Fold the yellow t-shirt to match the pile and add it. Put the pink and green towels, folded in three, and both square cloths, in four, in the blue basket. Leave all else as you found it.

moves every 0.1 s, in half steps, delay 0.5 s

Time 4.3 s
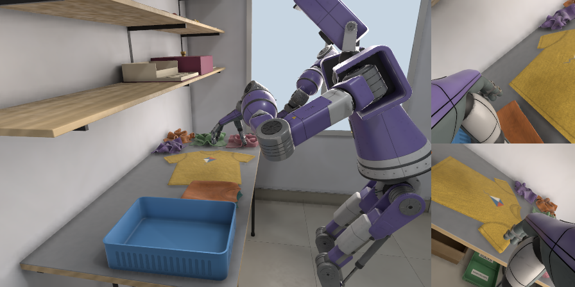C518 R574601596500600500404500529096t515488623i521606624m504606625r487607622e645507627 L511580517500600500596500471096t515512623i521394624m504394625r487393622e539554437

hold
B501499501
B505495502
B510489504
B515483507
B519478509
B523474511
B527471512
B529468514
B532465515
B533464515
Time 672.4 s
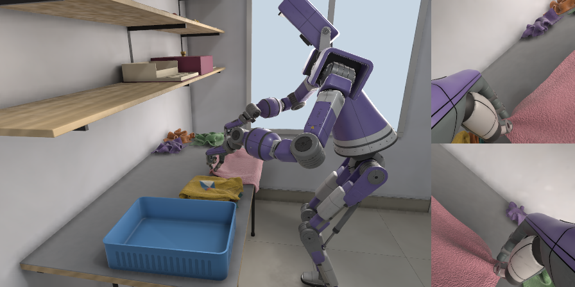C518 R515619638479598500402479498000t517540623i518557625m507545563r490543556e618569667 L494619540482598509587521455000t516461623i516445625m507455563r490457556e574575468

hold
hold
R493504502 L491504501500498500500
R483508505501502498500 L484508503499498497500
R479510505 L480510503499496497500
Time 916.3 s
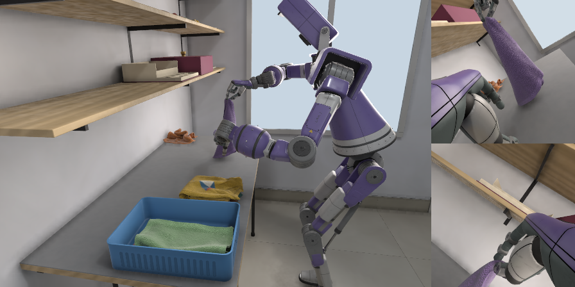C518 R515553613439579497421438496000t516540623i523555626m507545562r490543556e603527681 L504601553494591542513542410032t515486624i515421625m506457575r490460567e571580477

hold
hold
hold
hold
hold
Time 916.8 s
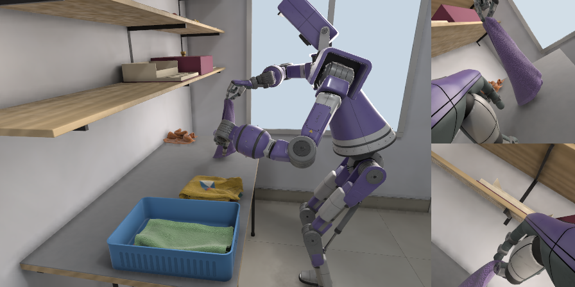C518 R515553613439579497421438496000t516540623i523555626m507545562r490543556e603527681 L504601553494591542513542410032t515486624i515421625m506457575r490460567e571580477

hold
hold
hold
hold
hold
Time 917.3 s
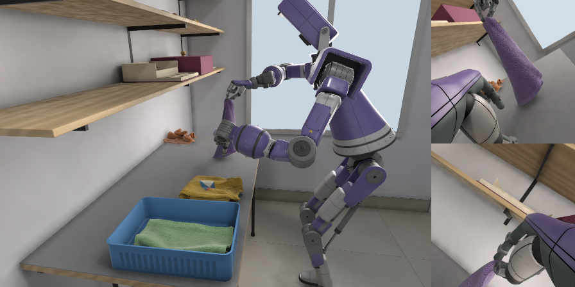C518 R515553613439579497421438496000t516540623i523555626m507545562r490543556e603527681 L504601553494591542513542410032t515486624i515421625m506457575r490460567e571580477

hold
hold
hold
hold
hold
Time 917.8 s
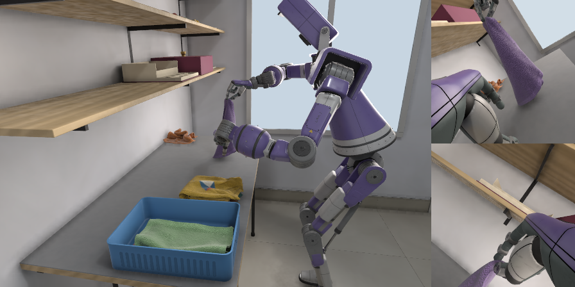C518 R515553613439579497421438496000t516540623i523555626m507545562r490543556e603527681 L504601553494591542513542410032t515486624i515421625m506457575r490460567e571580477

hold
hold
hold
hold
hold
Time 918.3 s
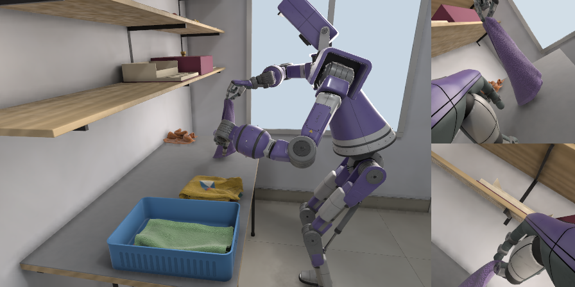C518 R515553613439579497421438496000t516540623i523555626m507545562r490543556e603527681 L504601553494591542513542410032t515486624i515421625m506457575r490460567e571580477

hold
hold
hold
hold
hold
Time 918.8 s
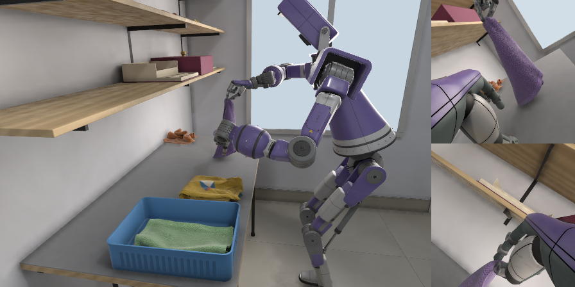C518 R515553613439579497421438496000t516540623i523555626m507545562r490543556e603527681 L504601553494591542513542410032t515486624i515421625m506457575r490460567e571580477

hold
hold
hold
R500506500500494500500 L492502512500496494500t500499500
R499512502500490500500 L483502524501492485500i500501500
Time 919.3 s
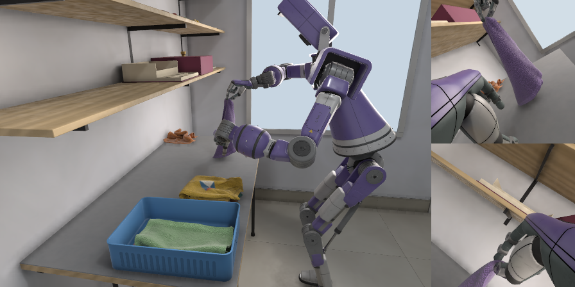C518 R515553613439579497421438496000t516540623i523555626m507545562r490543556e603527681 L504601553494591542513542410032t515486624i515421625m506457575r490460567e571580477

R499516504500488500500 L478502531500492483500
R499518504500488500500 L478502532500492483500t500499500
R499518504500488500500 L478502531502492484500
R499516504500488500500 L478502531502490484500
R501514503500488500500 L478502531499490485500i500501500
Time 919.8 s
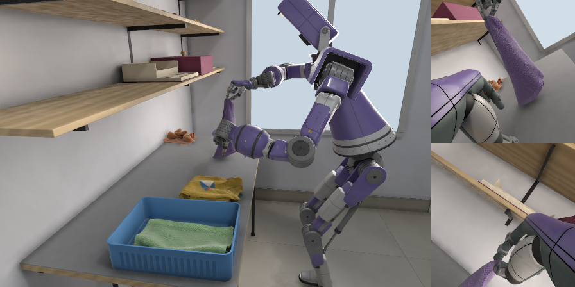C518 R515554613439579495422438493000t516540623i523555626m507545562r490543556e605528681 L503601555497591542518542411031t515485624i515421625m506457575r490460567e569580479

R501512504500488500500 L480502531499492485500
R498508506498488499500 L479502529501492485500t500495500i500505500m500500499r500500499
R495504509498488499500 L479502529502490484500t500498500i500501500
R491502514500490500500e511488504 L479502529502490484500t500495500i500505500
R488502517500490500500 L478502531500490483500t500501500i500499500
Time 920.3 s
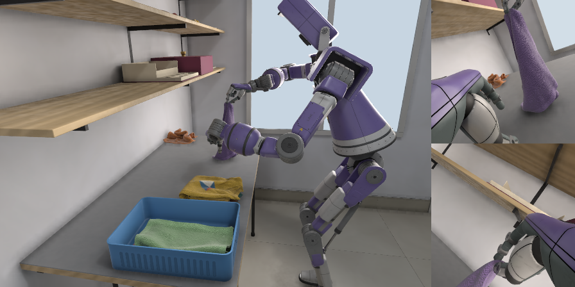C518 R514559613440579488423439484000t516540623i523555626m507545562r490543556e609529683 L497602564508590542531538413030t515485624i515422625m506457575r490460567e562579487

R486504521500490500500 L478502531499492485500m500500501
R486504522500490500500 L480504531499492485500t500501500i500498500
R484502526500490500500 L479504529501490485500
R482500526500490500500 L479502529502490484500i500501500
R482500527500490500500 L478502531500490483500
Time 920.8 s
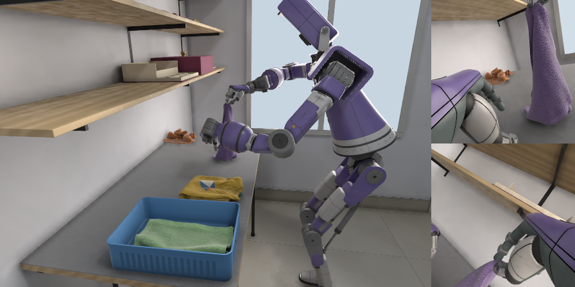C518 R513560616441579482425439477000t516541623i523555626m507545562r490543556e612527683 L492602572518588544544533416024t515481624i515426626m506457574r490460566e556577496

R482502526500490500500 L478502531499492485500t500499500
R485502524500490500500 L478502531501492485500
R486502521500490500500 L481502529502490484500i500501500
R488502517500490500500 L479504529500490483500
R490500516500492500500 L479504529499492485500
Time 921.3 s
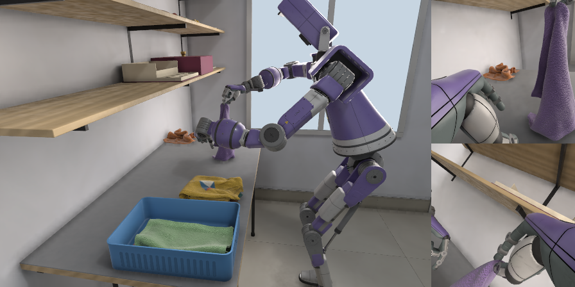C518 R508561622443579476427439470000t516541623i523555626m507545562r490543556e613525684 L487603580528584546555525420026t515482624i515425626m506457575r490460566e550573505

R495500509500494500500 L487502519501494492500
hold
hold
hold
hold
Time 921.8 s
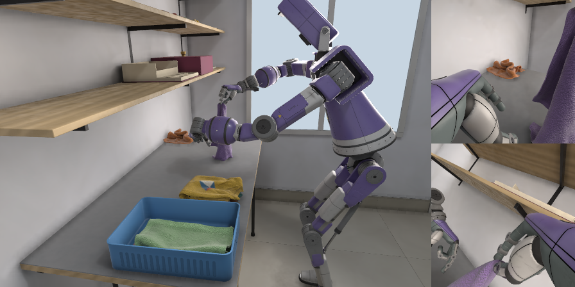C518 R505561628446579471430439464000t516541623i523555626m507545562r490543556e612521684 L481603588537579549564517425025t515481624i515426626m506457575r490460566e545566516

hold
R500500500
hold
hold
hold
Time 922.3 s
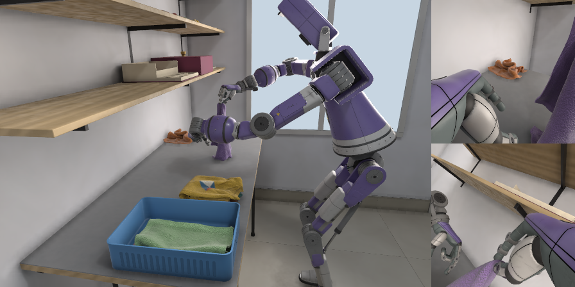C518 R505561628446579471431439463000t516541623i523555626m507545562r490543556e611521683 L481604589537579550565516426025t515481624i515426626m506457575r490460566e544566517

hold
hold
hold
hold
hold
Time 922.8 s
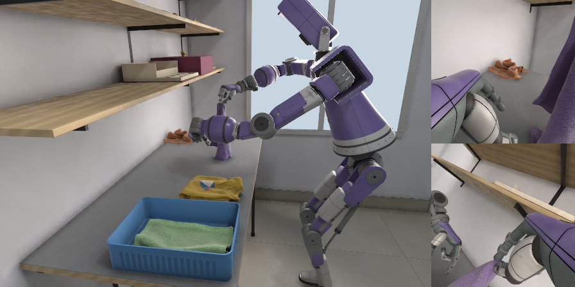C518 R505562628446579471430439463000t516541623i523555626m507545562r490543556e611521683 L481604589537579550565516426025t515481624i515426626m506457575r490460566e545566517

hold
hold
hold
hold
hold
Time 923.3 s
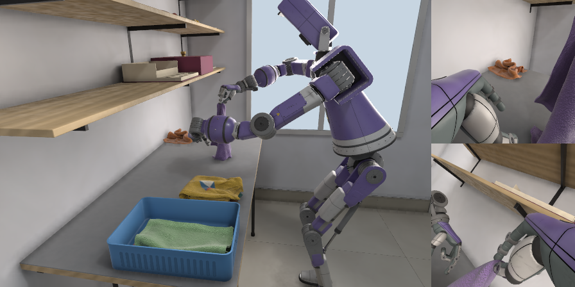C518 R505561628446579471430439463000t516541623i523555626m507545562r490543556e611521683 L481604589537579550565516426025t515481624i515426626m506457575r490460566e545566517

hold
hold
hold
hold
hold
L501500503499500502500
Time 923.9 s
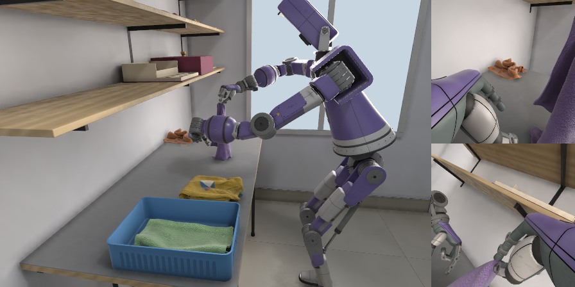C518 R505561628446579471430439463000t516541623i523555626m507545562r490543556e611521683 L481604589537579550565516426025t515481624i515426626m506457575r490460566e545566517

L501504515498502512500
L502510530496504522500t500501500i500499500
L503512546497506527500
L503516552499506527500
L502518554498506529500i500499500
L503520556498506529500t500501500i500499500
L503518556496504528500
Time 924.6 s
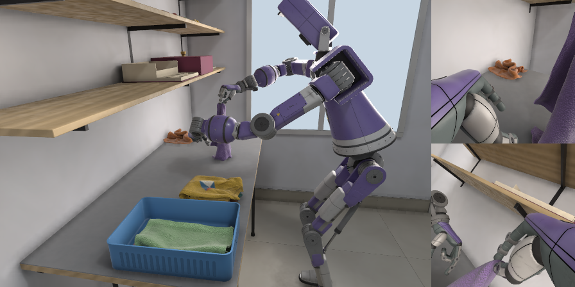C518 R505561628446579471430439463000t516541623i523555626m507545562r490543556e611521683 L481604591533581549563519425025t515481624i515426626m506457575r490460566e545567518

L507518558496504528500t500502500i500499500
L510518555498506529500
L513520552499506527500
L515520552498502516500e506498525
L517520553500500506500e497484527
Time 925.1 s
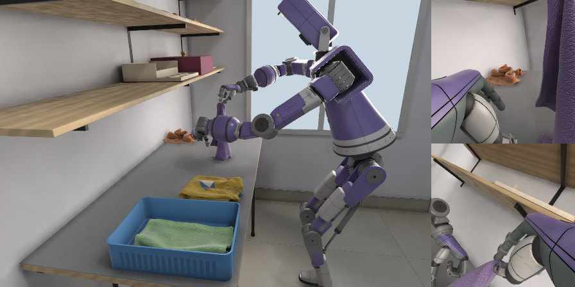C518 R505561628446579471430439463000t516541623i523555626m507545562r490543556e611521683 L481609605514588545552533421027t515482624i515424626m506457575r490460566e548569526

L517520553e494478534
L518520551500500500500e499476540
L516516540e500480536
L513510528e501486526
L512508513e501498504
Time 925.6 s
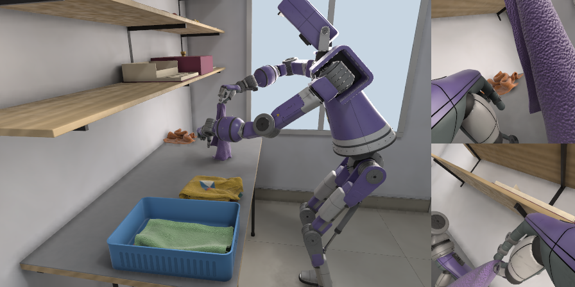C518 R505561628446579471430439463000t516541623i523555626m507545562r490543556e611521683 L483614619497590543542541419029t515484624i515423626m506457575r490460566e550569534

L514504503t500499500e499510485
L516502497e498516470
L523502495e498518463
L523502495
L518502496
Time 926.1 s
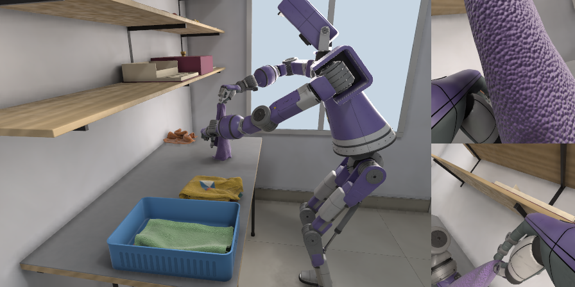C518 R505561628446579471430439463000t516541623i523555626m507545562r490543556e611521683 L487618630496590543542541419029t515484624i515423626m506457575r490460566e550564541

L510502497
hold
hold
Lt500497500i500503500
Lm500500499
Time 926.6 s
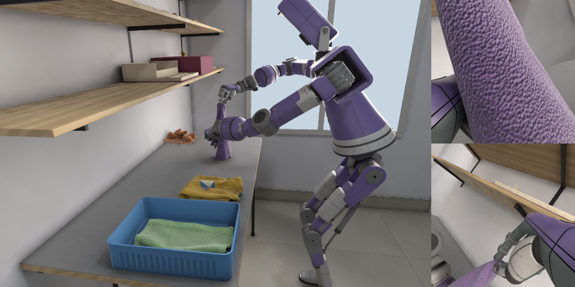C518 R505561628446579471430439463000t516541623i523555626m507545562r490543556e611521683 L492619629496590543542541419028t515483624i515423626m506457575r490460566e550568534

Lt500491499i500509499m500500498r500500499
Lt499500500i500501500m500500499r500500501
Lt500493499i500508499r500500499
Lt500501500i500498500m500500501r500500501
Lt500499500i500502500
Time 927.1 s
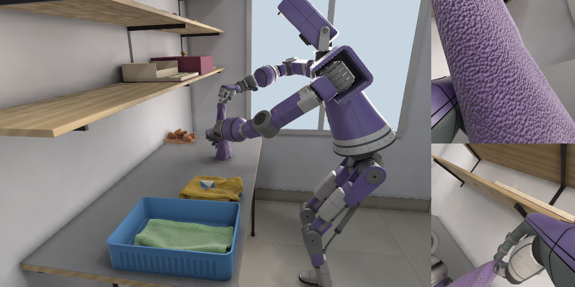C518 R505561628446579471430439463000t516541623i523555626m507545562r490543556e611521683 L493619629496590543542541419026t515482624i515425626m506457575r490460566e550569533

hold
Lt500494500i500508499m500500499r500500499
Lt500498500i500502500m500500501r499500500
Lt500494499i500506499m500500499r500500499
Lt500501501i500498501m500500501r500500501
Lt500500501i500501501
Lt500501500i500499500
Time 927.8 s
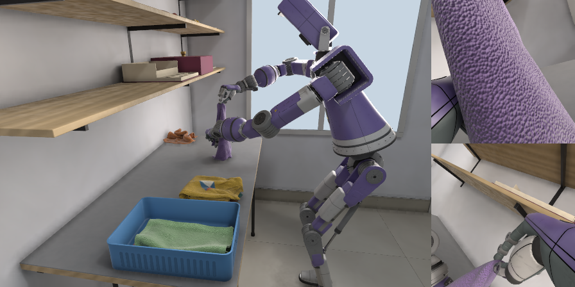C518 R505561628446579471430439463000t516541623i523555626m507545562r490543556e611521683 L493619629496590543542541419016t515476624i515432625m506457574r490460566e550569533

Lt501492498i501509498m500500499r500500499
Lt500497499i500503499m500499500r500500499
Lt501492498i501508498m500500498r500500498
Lt501487497i502512496m500500497r500500497
Lt499503501i499498501m500500501r500500501
Lt499503502i499496502
Lt499503501r500500502
Lt501491498i501508498m500500498r500500498
